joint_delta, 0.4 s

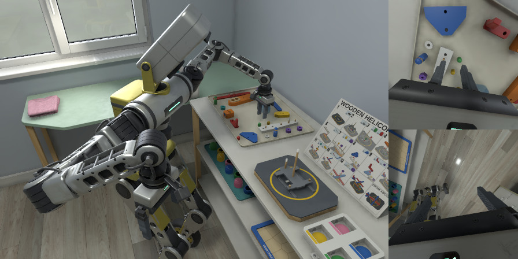R joints 132 82 -103 110 106 -115 31, 330 -399 341, 0 0 -100, 0 -100 0, 110. L joints 60 102 -82 101 93 -68 -127, 280 543 93, 0 -1 -100, -82 58 0, 36. Torso joints 391. Base. Camera 656 -763 917, -43 70 -57, 87 49 -4

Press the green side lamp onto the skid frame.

L488514479477512531489500 B500500500
